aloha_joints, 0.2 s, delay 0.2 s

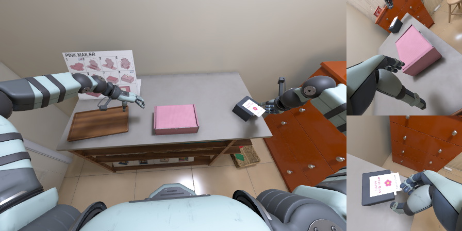R joints 104 79 77 97 74 22 36, 494 -495 983, 54 29 -79, -9 -91 -40, 37, tips 13 15 104, 17 64 105, 3 64 105, -11 65 102. L joints 116 36 37 86 13 -38 -100, 541 171 966, 0 -1 -100, -19 98 -1, 81, tips 13 10 103, 18 -88 105, 3 -89 105, -10 -90 102. Torso joints 775. Base. Head -4 56. Camera 125 -6 1496, 56 -4 -83, -7 -100 0
[2.033, 0.628, 0.645, 1.498, 0.231, -0.657, -1.743, 1.00, 0.013, 0.010, 0.103, 0.018, -0.088, 0.105, 0.003, -0.089, 0.105, -0.010, -0.090, 0.102, 1.818, 1.373, 1.346, 1.687, 1.295, 0.379, 0.631, 0.45, 0.013, 0.015, 0.104, 0.017, 0.064, 0.105, 0.003, 0.064, 0.105, -0.011, 0.065, 0.102, 0.775, 0.000, 0.000, 0.000, -0.070, 0.976]

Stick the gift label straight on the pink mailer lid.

[2.033, 0.628, 0.645, 1.498, 0.231, -0.657, -1.743, 1.00, 0.013, 0.010, 0.103, 0.018, -0.090, 0.104, 0.003, -0.090, 0.105, -0.010, -0.090, 0.102, 1.793, 1.303, 1.336, 1.392, 1.303, 0.165, 0.683, 0.45, 0.013, 0.014, 0.104, 0.017, 0.063, 0.105, 0.003, 0.064, 0.105, -0.011, 0.065, 0.102, 0.775, 0.000, 0.000, 0.000, -0.069, 0.976]
